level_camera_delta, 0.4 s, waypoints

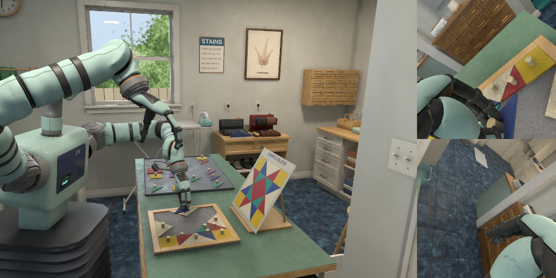R -108 160 653, 0 100 0, 91 0 -42, 81, tips 13 -10 103, 18 89 104, 3 90 105. L -83 471 972, 3 100 1, -49 1 87, 6, tips 13 -28 105, 20 -48 105, 6 -47 105. Base. Camera 1447, 0 23 97, 100 -1 0

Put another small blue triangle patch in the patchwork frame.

R500500499t500500500 L464527434499526500498t500499499i500501501m500501500 B500500500
